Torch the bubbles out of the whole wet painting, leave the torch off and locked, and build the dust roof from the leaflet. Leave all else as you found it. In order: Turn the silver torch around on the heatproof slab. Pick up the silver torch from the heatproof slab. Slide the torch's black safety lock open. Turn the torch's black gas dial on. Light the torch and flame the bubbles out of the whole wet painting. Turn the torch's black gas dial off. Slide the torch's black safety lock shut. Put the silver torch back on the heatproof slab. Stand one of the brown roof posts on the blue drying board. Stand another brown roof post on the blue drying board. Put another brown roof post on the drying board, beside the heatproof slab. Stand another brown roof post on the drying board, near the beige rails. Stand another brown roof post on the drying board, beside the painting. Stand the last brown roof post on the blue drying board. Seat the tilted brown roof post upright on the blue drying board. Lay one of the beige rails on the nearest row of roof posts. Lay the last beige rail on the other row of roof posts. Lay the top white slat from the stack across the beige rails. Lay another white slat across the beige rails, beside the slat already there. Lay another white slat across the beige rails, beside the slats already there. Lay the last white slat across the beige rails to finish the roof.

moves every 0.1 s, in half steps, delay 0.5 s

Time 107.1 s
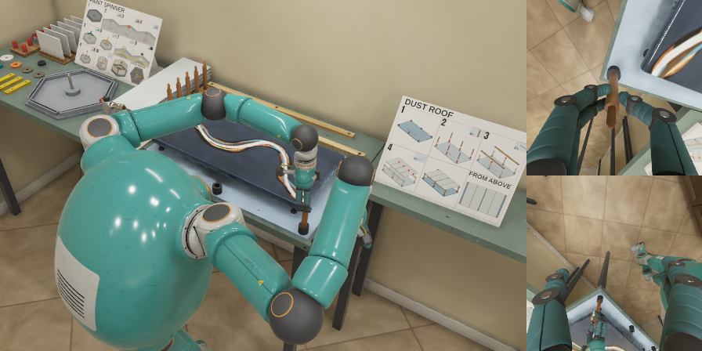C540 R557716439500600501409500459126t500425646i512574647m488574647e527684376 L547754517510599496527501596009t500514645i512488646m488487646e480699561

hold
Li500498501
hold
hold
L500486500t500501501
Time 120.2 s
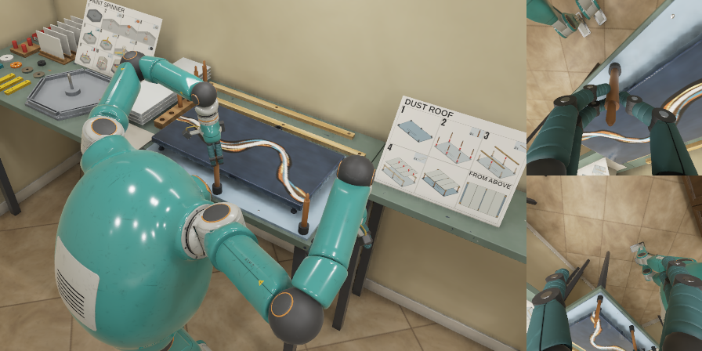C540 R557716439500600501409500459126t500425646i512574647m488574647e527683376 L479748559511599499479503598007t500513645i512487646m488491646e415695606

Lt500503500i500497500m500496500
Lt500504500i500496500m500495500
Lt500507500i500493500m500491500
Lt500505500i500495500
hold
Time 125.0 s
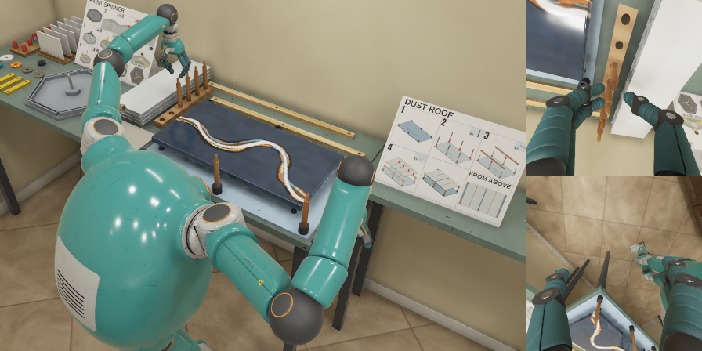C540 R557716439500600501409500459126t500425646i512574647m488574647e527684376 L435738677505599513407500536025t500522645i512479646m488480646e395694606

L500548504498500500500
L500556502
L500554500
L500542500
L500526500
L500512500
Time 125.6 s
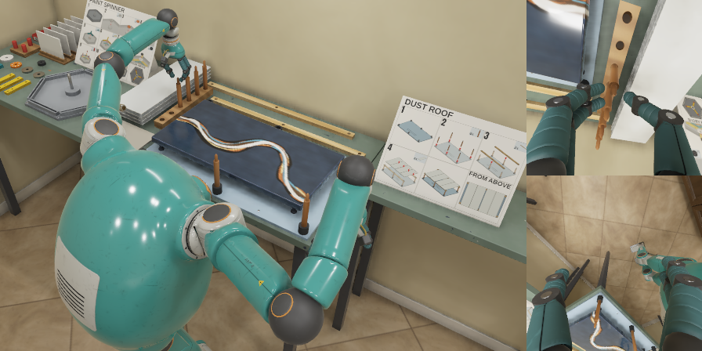C540 R557716439500600501409500459126t500425646i512574647m488574647e527684376 L435744677505599512407501536025t500522645i512479646m488480646e395696606

hold
L500500500
Lt500493500i500508500m500507500
Lt500499500i500501500m500501500
Lt500496499i500504499m500503499
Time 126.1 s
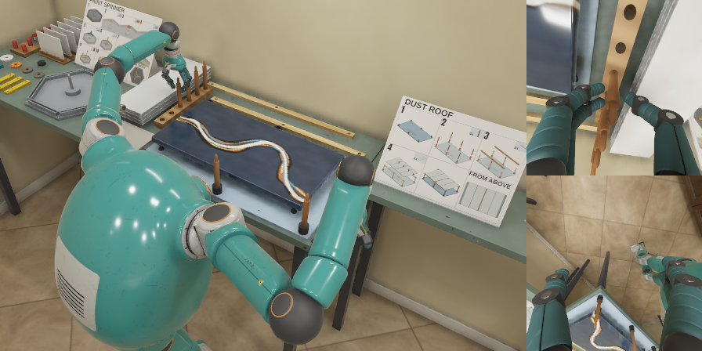C540 R557716439500600501409500459126t500425646i512574647m488574647e527684376 L435755677505599511407501536025t500522645i512479646m488480646e394701607

Lt500496500i500505500m500504500
Lt500496500i500504500m500504500
Lt500497501i500504501m500503501
Lt500496500i500504500m500504500
Lt500499500i500501500m500501500
Lt500497498i500503498m500502499
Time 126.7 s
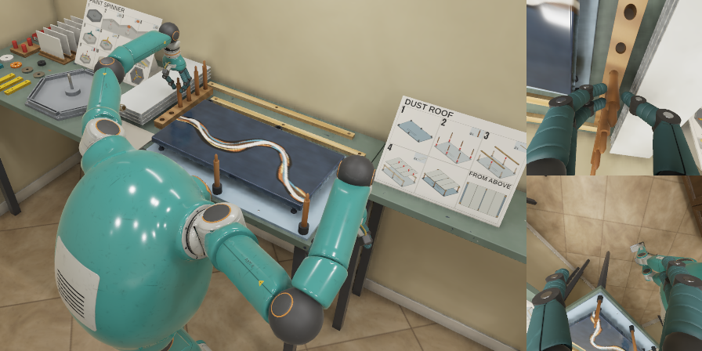C540 R557716439500600501409500459126t500425646i512574647m488574647e527684376 L435755677505599511407501536019t500519645i512482646m488482646e394701607

Lt500494497i500505498m500504498
Lt500493497i500505498m500505498
Lt500493497i500505498m500506498
hold
hold
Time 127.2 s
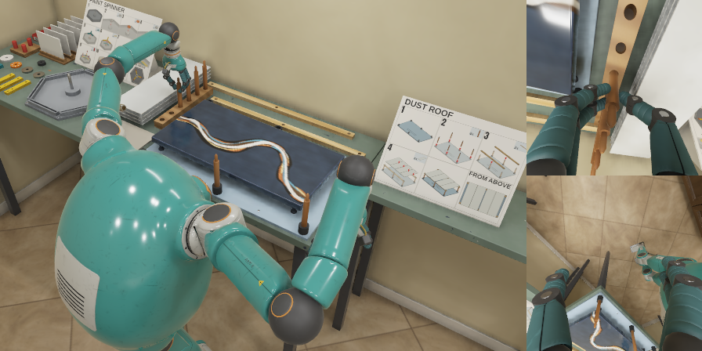C540 R557716439500600501409500459126t500425646i512574647m488574647e527684376 L435755677505599511407501536011t500515646i512487647m488486647e394701607

L500486500i500504499
L500470500
L500452500
L500438498
L502422498
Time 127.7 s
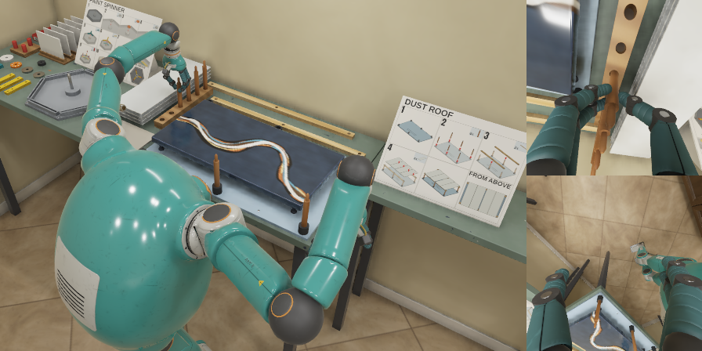C540 R557716439500600501409500459126t500425646i512574647m488574647e527684376 L435755677505599511407501536008t500513644i512489646m488487646e394701607

L504418496
L516438482
L533462465
L551482445
L559494426
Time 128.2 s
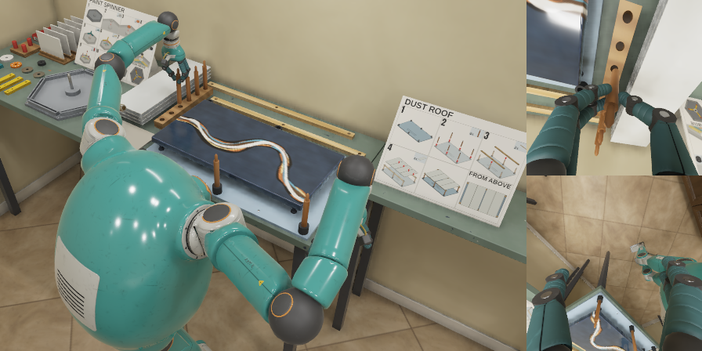C540 R557716439500600501409500459126t500425646i512574647m488574647e527684376 L435743677505599511407501536008t500513644i512489646m488487646e395698606

L542500412500498500500
L513500404
L477500404500496500500
L449502407500494498500
L437500408500494498500
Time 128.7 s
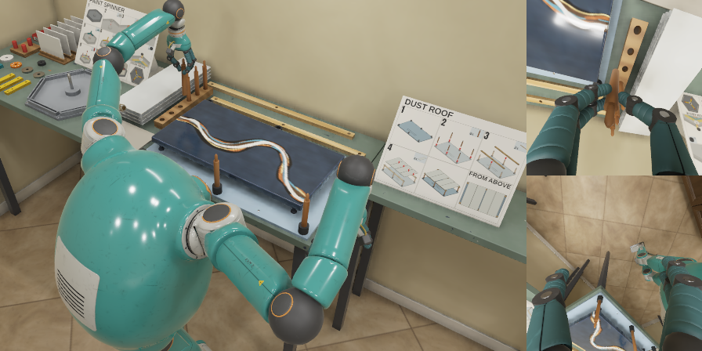C540 R557716439500600501409500459126t500425646i512574647m488574647e527684376 L443731668505599512407500536008t500513644i512489646m488487646e395692605

L433500408498494500500
L433500408498494500500
L433500410500494500500
L433500410500494500500
L433502410e430472418
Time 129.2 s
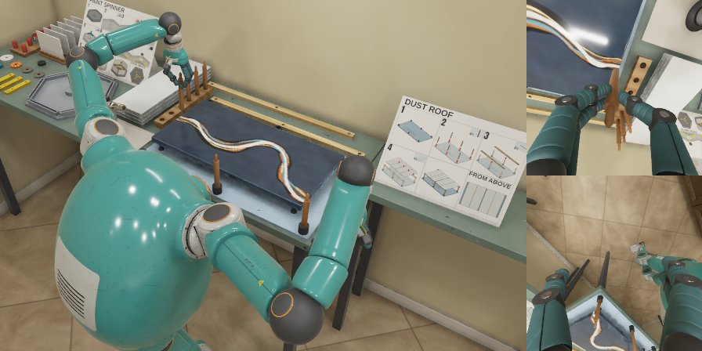C540 R557716439500600501409500459126t500425646i512574647m488574647e527684376 L440731642505599513405500532008t500513644i512489646m488487646e377689600

L437502414498496500500
L442506421498494498500
L456526442
L472542465498498500500
L488542483
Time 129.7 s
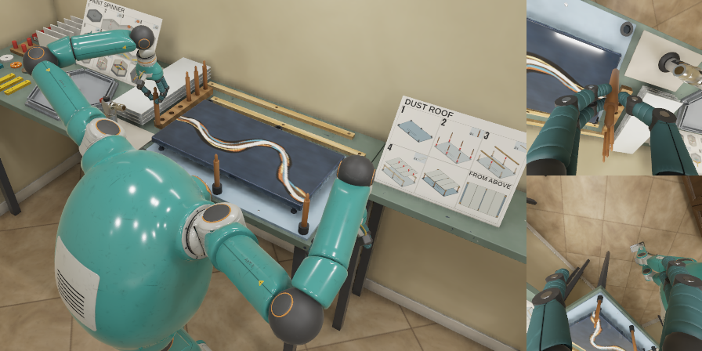C540 R557716439500600501409500459126t500425646i512574647m488574647e527684376 L422732617503599514404499527008t500513644i512489646m488487646e354681582

L498532496
L500518500
L500506500
hold
hold
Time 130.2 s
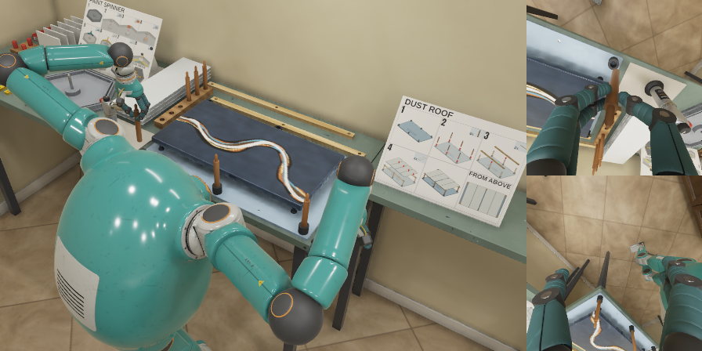C540 R557716438500600501409500459126t500425646i512574647m488574647e527684376 L410738601503599514403500524008t500513644i512489646m488487646e341676563

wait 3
L500506500498500496500t500494498m500507497
L500514502495500494500
L500520502495500494500
L500524502495500494500
L500522500
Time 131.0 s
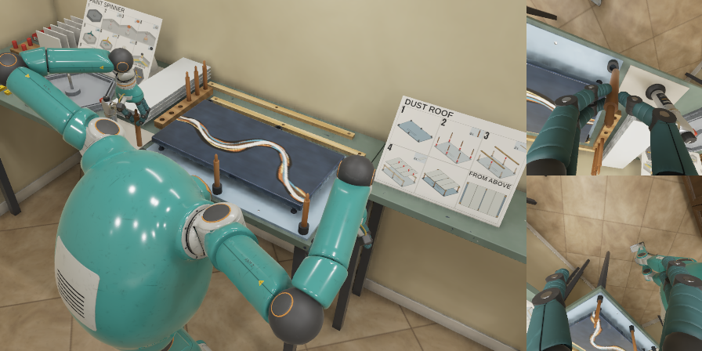C540 R557716439500600501409500459126t500425646i512574647m488574647e527684376 L410741601503599513403500524008t500513644i512489646m488487646e341676562

L500518500
hold
L500506500
hold
hold
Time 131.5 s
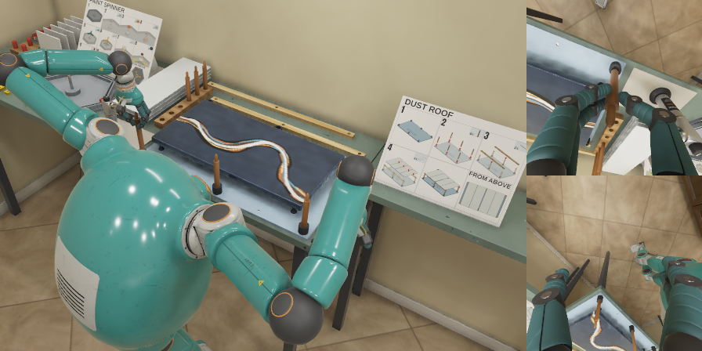C540 R557716439500600501409500459126t500425646i512574647m488574647e527684376 L411745601507599510403504524008t500513645i512489646m488487646e341676562

hold
L500498500
L500490500e496508500
L500482500
L500476500
L500478500
L500484500
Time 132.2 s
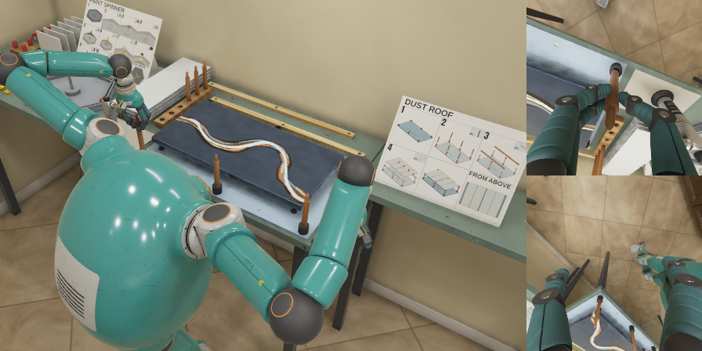C540 R557716438500600501409500459126t500425646i512574647m488574647e527684376 L411747601508599510403506524007t500513644i512489646m488488645e341676562

hold
L500498500
Lm500505499
hold
hold
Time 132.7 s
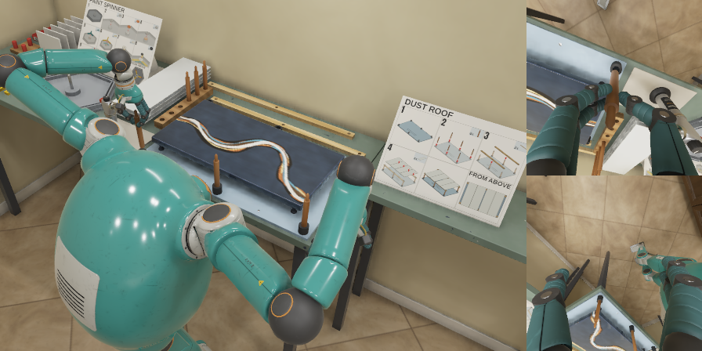C540 R557716438500600501409500459126t500425646i512574647m488574647e527684376 L411742601508599510403506524008t500513645i512489646m488488645e340676561

hold
hold
L500508500498500502500
L500518500496500502500
L502522500496500502500
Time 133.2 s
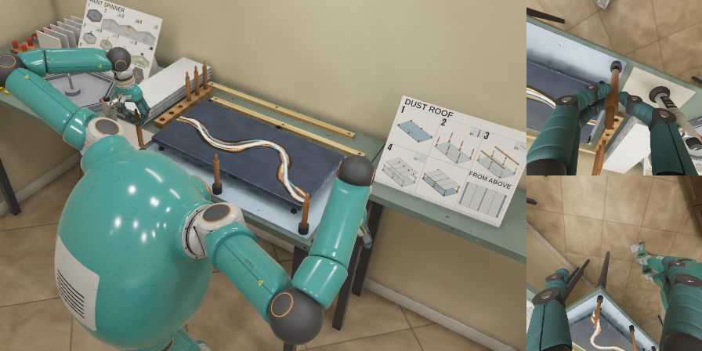C540 R557716439500600501409500459126t500425646i512574647m488574647e527684376 L411742601508599510403505524008t500513645i512489646m488487646e340676561

L502520500
L500518500
L500516498
L500510498
hold
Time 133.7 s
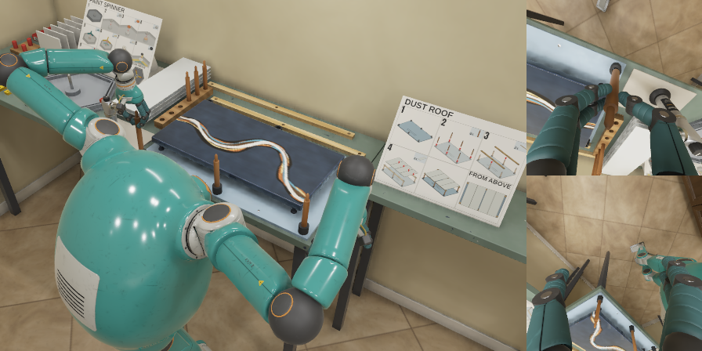C540 R557716439500600501409500459126t500425646i512574647m488574647e527684376 L411744601507599508403505524008t500513645i512489646m488487646e341676562

Lm500507497
hold
hold
L498514500
L498526500
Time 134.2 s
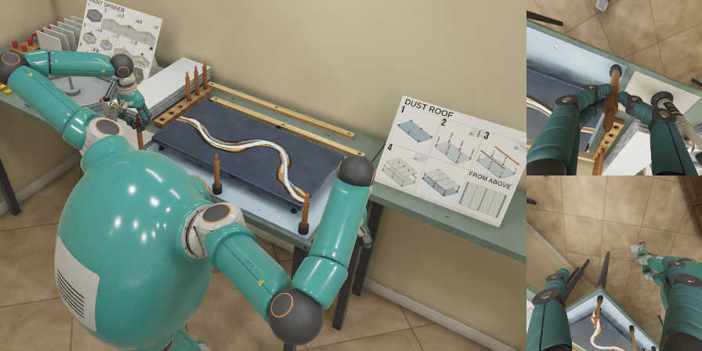C540 R557716438500600501409500459126t500425646i512574647m488574647e527684376 L411748600506599508403504524007t500513644i512489646m488487646e341676564

L500530500
L500528500t500496498i500502499m500505498
L500520500t500498500i500501500m500502500
Lt500501500i500499500m500499500
Lt500502500i500497500m500498500
Lt500503500i500496500m500497500
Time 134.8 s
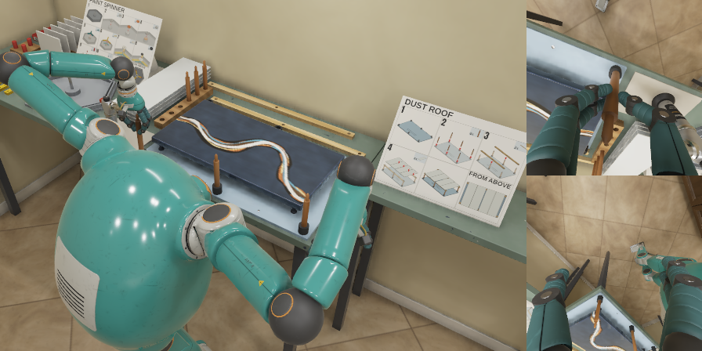C540 R557716438500600501409500459126t500425646i512574647m488574647e527684376 L411750600506599508403504524007t500513644i512489646m488487646e342676564

Lt500504500i500495500m500496500
Lt500506500i500493500m500494500
Lm500496500
Lt500503501i500495501
Lt500502501
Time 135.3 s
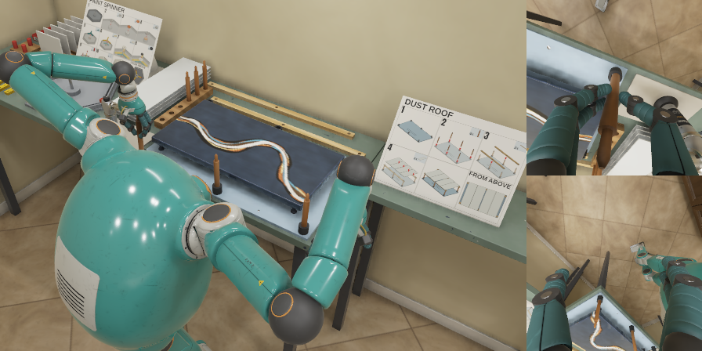C540 R557716439500600501409500459126t500425646i512574647m488574647e527684376 L411754600506600508403504524011t500515645i512488646m488485646e342676565

hold
Lm500499500
hold
hold
hold
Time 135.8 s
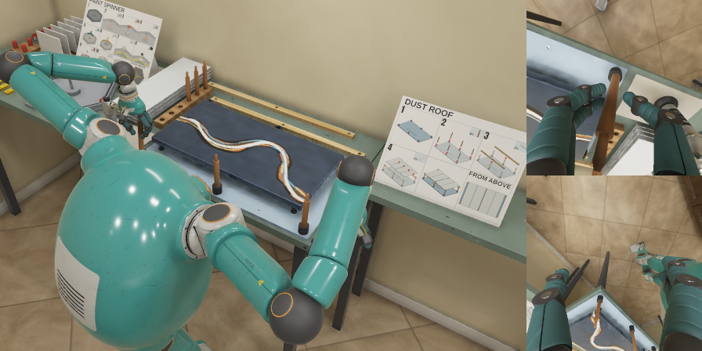C540 R557716439500600501409500459126t500425646i512574647m488574647e527684376 L411754600506600508403504524024t500521645i512480646m488480646e342676565

L500488500
L500474500
L500450500
L498430500e491506491
L498418500e493508495
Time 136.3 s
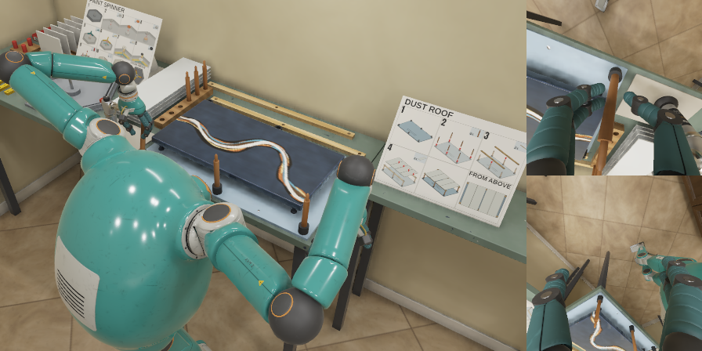C540 R557716439500600501409500459126t500425646i512574647m488574647e527684376 L411754600506600508403504524026t500522646i512479647m488479646e342676565

L500424500498500500500
L500444500
L502464500
L500484500
hold
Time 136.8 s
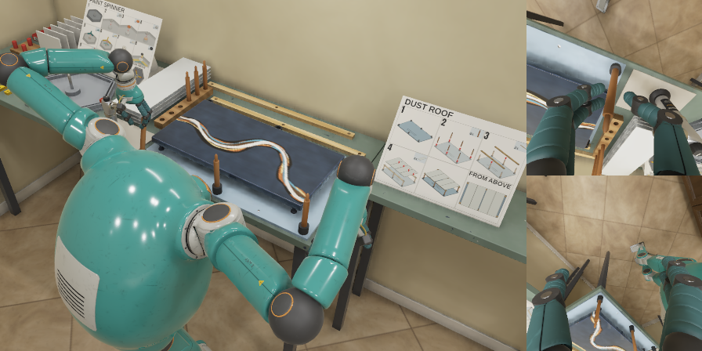C540 R557716438500600501409500459126t500425646i512574647m488574647e527683376 L411741601506599508403504524026t500522646i512479647m488479646e341676563

hold
hold
hold
B500500499
B504501492
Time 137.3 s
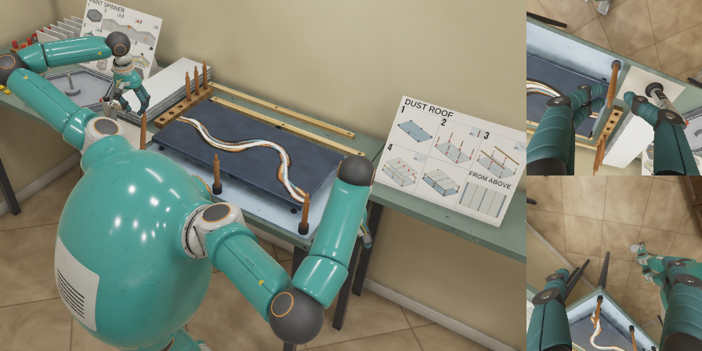C540 R557716439500600501409500459126t500425646i512574647m488574647e527683376 L411730600506600507403505524026t500522646i512479647m488479646e341677563

B510501478
B516502462
B522502448
B527502438
L502500502 B529502432
B530502430
B529502432
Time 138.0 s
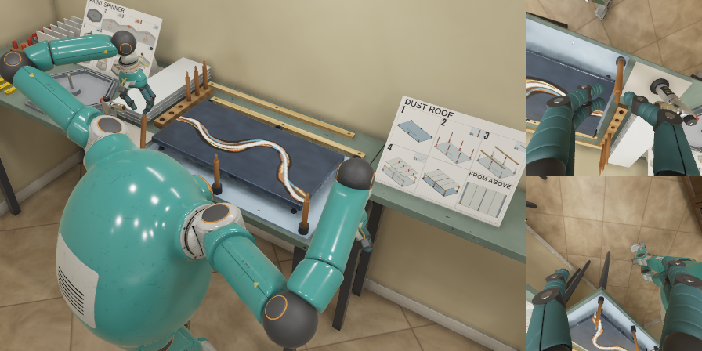C540 R556716435500600501407500463126t500425646i512574647m488574647e525683375 L417730603507600507404505528026t500522646i512479647m488479646e344677567

B527502438
B522502448
B516501461
B510501476
B504501490
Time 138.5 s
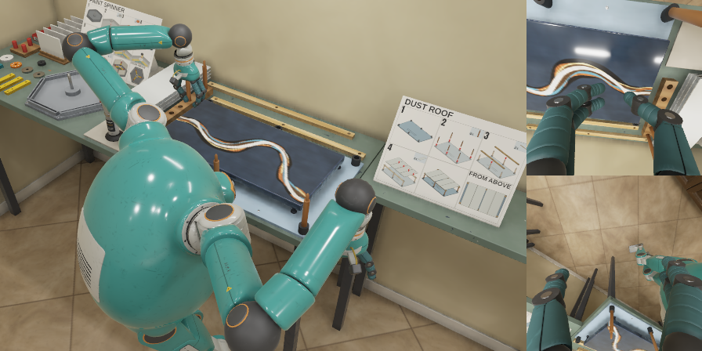C540 R554716421500600501401500484126t500425646i512574647m488574647e508683369 L455731616508600505413504548026t500522646i512479647m488479646e378677598

hold
hold
hold
hold
hold
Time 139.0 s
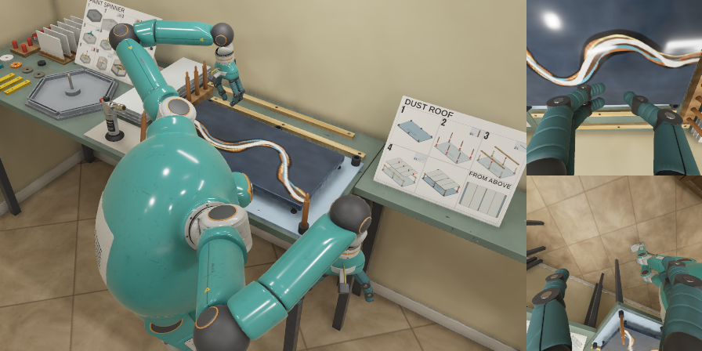C540 R550716410500600501400500502126t500425646i512574647m488574647e496683366 L487731619508600504423504563026t500522646i512479647m488479646e407677615

hold
hold
L493500511500498500500
L482502526502494500500
L468504547502488500500
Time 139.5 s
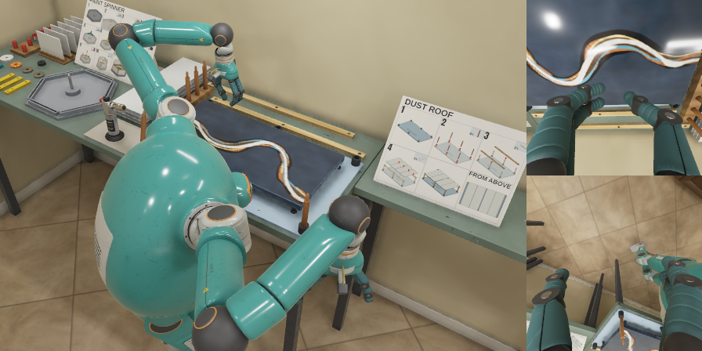C540 R549716410500600501400500502126t500425646i512574647m488574647e495683367 L487731619509600504423504563026t500522646i512479647m488479646e407677615

L454504569502482500500
L446504584504480500500e469498473
L441506590506478501500e474500476
L439506592506478501500e482498482
L439504592506478499500e486498485
L441504590506478499500e493498493
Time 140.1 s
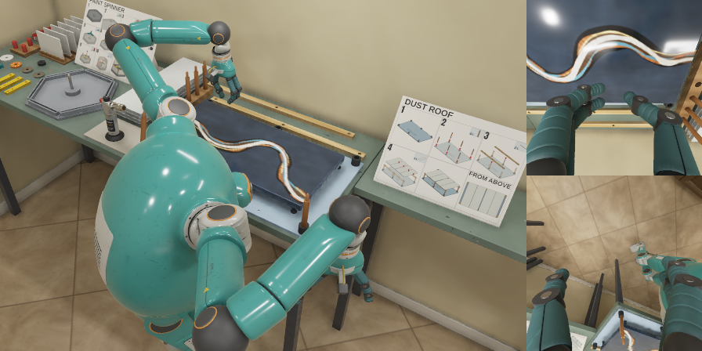C540 R550716410500600501400500502126t500425646i512574647m488574647e495683367 L483731625508600505420504560026t500522646i512479647m488479646e404676612

L439506590506476501500
L441506592504478502500
L441506592504478500500e509504511
L443506592506478499500e512510517
L444504588506478501500e516508519
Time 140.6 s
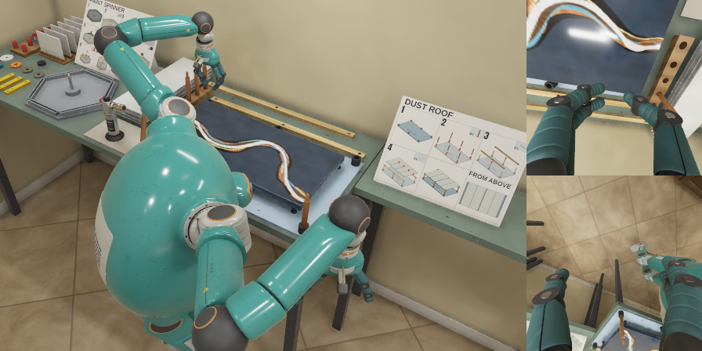C540 R549716410500600501400500502126t500425646i512574647m488574647e495683367 L469732647507599510410502544026t500522646i512479647m488479646e398675606

L451508575506482501500e518506518
L461512558504486502500
L479518534502490500500
L491522513502496500500
L498514502
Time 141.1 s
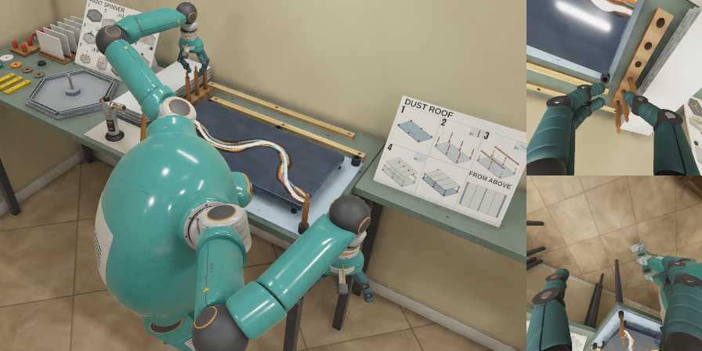C540 R549716410500600501400500502126t500425646i512574647m488574647e495683367 L451734675505599515402501522026t500522646i512479647m488479646e400676609

L500504500
L500500500
hold
hold
hold
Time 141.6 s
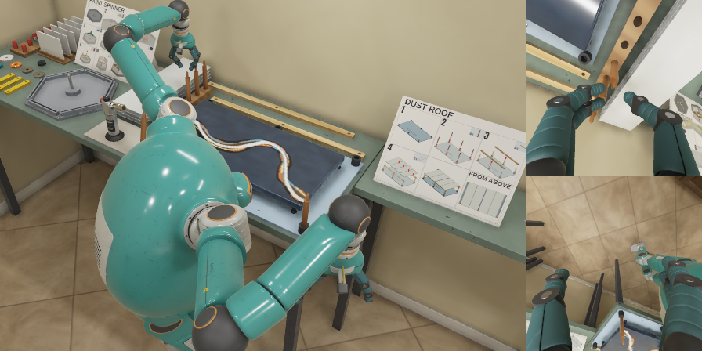C540 R549716410500600501400500502126t500425646i512574647m488574647e495683367 L442737688502598518401501511026t500522646i512479647m488479646e404677612

hold
L500508502
L500520504
L500536504500498500500
L500548504
L500554502
L500554500e501510506
L500542500
